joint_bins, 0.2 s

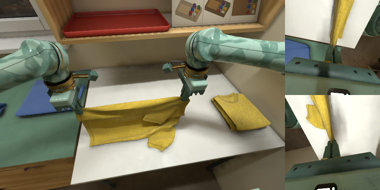R joints 97 51 -88 116 125 -111 12, 446 -217 952, 0 0 -100, 100 -1 0, 4. L joints 86 42 -75 114 128 -125 24, 445 174 951, -1 1 -100, -100 0 1, 4. Torso joints 286. Base. Head -9 49. Camera 165 -12 1318, 65 -10 -75, -15 -99 0

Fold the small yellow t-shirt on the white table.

118 122 129 113 117 133 116 3 118 122 131 112 114 131 114 0 128 128 128 128 128 128
